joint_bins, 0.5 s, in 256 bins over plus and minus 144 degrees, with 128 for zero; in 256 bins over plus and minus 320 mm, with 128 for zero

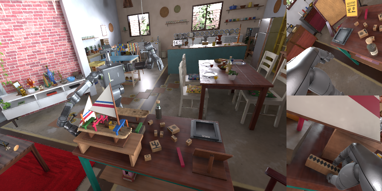R joints 45 62 -39 39 128 -60 -68, 521 -575 962, 24 29 -93, 90 29 32, 6, tips 15 31 124, 16 59 125, 6 45 63, -10 42 56, -22 41 51. L joints 97 27 -46 74 55 -108 31, 568 207 1342, 0 0 -100, -100 0 0, 96, tips 15 12 123, 21 -106 124, 4 -106 125, -13 -107 122, -28 -104 102. Torso joints 387. Base. Camera 1506 -677 1710, -72 53 -45, 63 77 -10

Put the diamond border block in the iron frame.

115 142 130 147 132 133 137 0 128 128 128 128 128 128 128 128 128 128 129 128 128 128 128 128 128 128 128 128 128 128 255 128 128 128 128 128 128 128 128 128 128 128 128 128 128 128 128 128 128 128
